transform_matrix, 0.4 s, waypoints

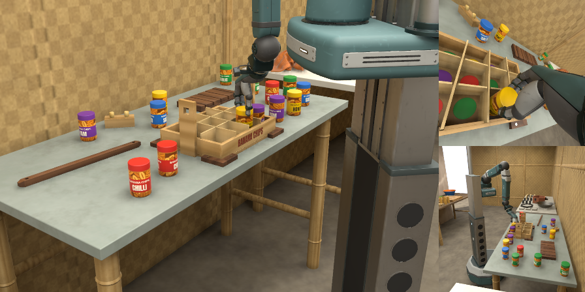R 176 -422 106, 1 1 -100, 21 -98 0, 47, tips 15 15 124, 22 77 125, 4 77 125. Base. Camera 439 1033 572, -12 -92 -37, -99 13 -1
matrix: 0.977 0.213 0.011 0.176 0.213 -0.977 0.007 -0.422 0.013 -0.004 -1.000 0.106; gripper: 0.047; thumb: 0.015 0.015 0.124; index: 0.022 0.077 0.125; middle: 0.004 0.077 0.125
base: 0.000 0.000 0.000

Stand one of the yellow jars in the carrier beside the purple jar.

matrix: 0.977 0.213 0.012 0.176 0.213 -0.977 0.005 -0.422 0.013 -0.002 -1.000 0.097; gripper: 0.033; thumb: 0.015 0.017 0.124; index: 0.022 0.075 0.125; middle: 0.004 0.075 0.125
base: 0.000 0.000 0.001
